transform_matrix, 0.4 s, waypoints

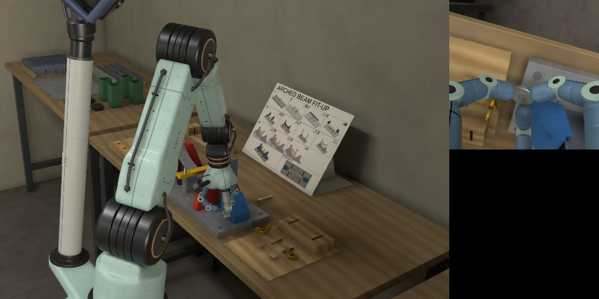R 344 220 947, 7 -5 -100, 27 96 -3, 19, tips 0 -19 132, 14 8 131, -16 8 132. Base. Camera -413 -840 1706, 53 75 -40, 82 -57 4
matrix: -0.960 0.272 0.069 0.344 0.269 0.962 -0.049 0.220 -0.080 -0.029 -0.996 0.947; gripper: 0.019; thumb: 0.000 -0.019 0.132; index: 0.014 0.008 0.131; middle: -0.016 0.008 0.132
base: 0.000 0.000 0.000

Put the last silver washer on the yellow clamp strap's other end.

matrix: -0.852 0.515 0.099 0.322 0.504 0.856 -0.119 0.343 -0.146 -0.051 -0.988 0.995; gripper: 0.004; thumb: 0.000 -0.016 0.131; index: 0.011 0.006 0.130; middle: -0.012 0.006 0.130
